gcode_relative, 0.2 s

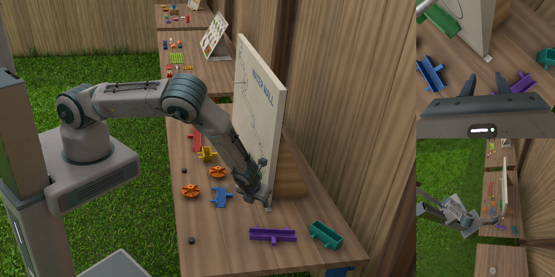R 469 -398 86, 49 5 -87, 20 -98 6, 44. Base. Camera -401 -986 967, 61 60 -52, 71 -71 2

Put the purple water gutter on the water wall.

G91 G1 X-20.2 Y-41.5 Z-1.7 A1.4 B-0.3 C9.6 S43.8
